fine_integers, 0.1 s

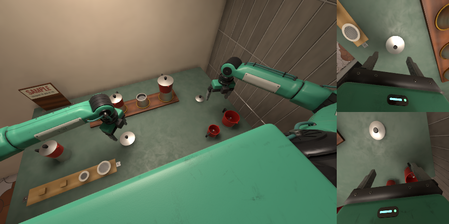R 489 -473 145, 1 1 -100, -26 -97 -1, 104. L 482 95 132, 1 -1 -100, 76 -65 1, 83. Base. Camera 122 -28 718, 53 -20 -82, -36 -93 0
48936,-47335,14485,-31046,4039,-97,10398,48203,9459,13173,28455,13067,75,8277,0,0,0

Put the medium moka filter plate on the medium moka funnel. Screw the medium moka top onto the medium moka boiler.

43877,-49940,13070,-31365,-733,-26,10398,44403,13748,10822,28513,13079,13,8277,-10,7,4
